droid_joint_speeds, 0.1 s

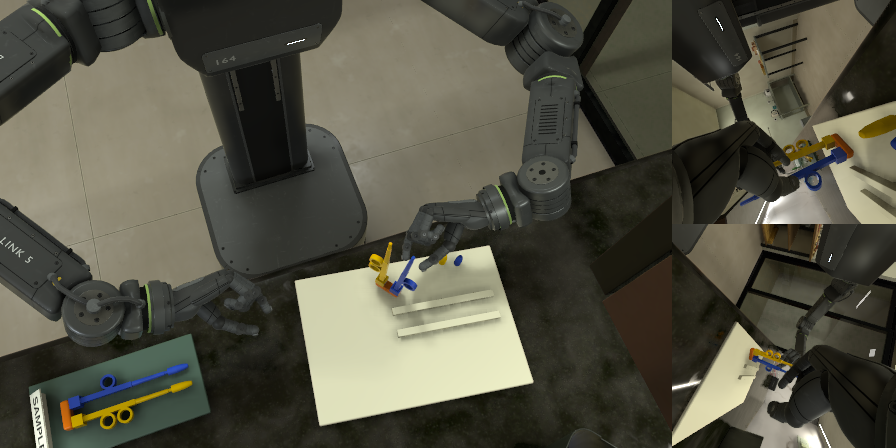R joints 112 55 -125 97 0 45 13, 542 -130 139, 63 62 -46, -69 73 4, 10, tips 13 23 104, 13 56 106, 5 36 62, -8 34 56, -18 33 50. L joints 54 51 -53 95 135 -63 -142, 522 109 104, 54 -74 -41, 78 62 -7, 7, tips 12 -25 104, 13 -54 106, 5 -37 56, -9 -35 51, -19 -35 45. Torso joints 657. Base. Camera 764 -100 898, -38 14 -91, 33 95 0

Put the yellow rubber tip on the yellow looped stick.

[-0.01, -0.01, 0.00, -0.01, 0.00, 0.01, 0.00, 0.87, 0.000, 0.000, 0.000, 0.000, 0.000, 0.000, 0.000, 0.000, 0.000, 0.000, 0.000, 0.000, 0.000, 0.000, 0.000, 0.65, 0.16, -0.49, 0.33, -0.83, 0.09, 1.80, 0.90, 0.000, 0.000, 0.000, 0.002, 0.004, -0.010, 0.000, 0.000, 0.023, 0.000, 0.006, 0.013, 0.000, 0.000, 0.000, 0.000, 0.000, 0.000, 0.00]
